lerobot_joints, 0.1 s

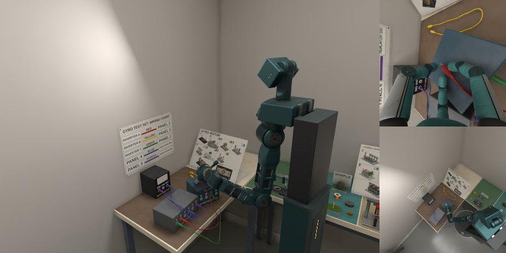R joints -53 -1 126 -80 -81 -126, 435 125 137, 67 -29 -68, -63 27 -73, 26, tips 0 -21 153, 18 11 152, -19 11 152. Torso joints 632. Base. Camera -456 961 867, 72 -62 -31, -67 -75 -4
{"j1.pos": -53.4, "j2.pos": -1.5, "j3.pos": 126.3, "j4.pos": -79.6, "j5.pos": -80.7, "j6.pos": -126.0, "grip.pos": 17, "thumb_x.pos": 0.0, "thumb_y.pos": -20.8, "thumb_z.pos": 152.6, "index_x.pos": 18.4, "index_y.pos": 10.6, "index_z.pos": 152.1, "middle_x.pos": -18.5, "middle_y.pos": 10.7, "middle_z.pos": 152.2, "t1.pos": 632.1, "forward.pos": 0.0, "left.pos": 0.0, "turn_left.pos": 0.0}

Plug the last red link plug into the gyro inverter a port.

{"j1.pos": -53.5, "j2.pos": -1.8, "j3.pos": 125.6, "j4.pos": -79.8, "j5.pos": -80.5, "j6.pos": -125.0, "grip.pos": 14, "thumb_x.pos": 0.0, "thumb_y.pos": -18.8, "thumb_z.pos": 152.6, "index_x.pos": 17.4, "index_y.pos": 9.6, "index_z.pos": 152.1, "middle_x.pos": -17.6, "middle_y.pos": 9.7, "middle_z.pos": 152.2, "t1.pos": 632.1, "forward.pos": 0.0, "left.pos": 0.0, "turn_left.pos": 0.0}
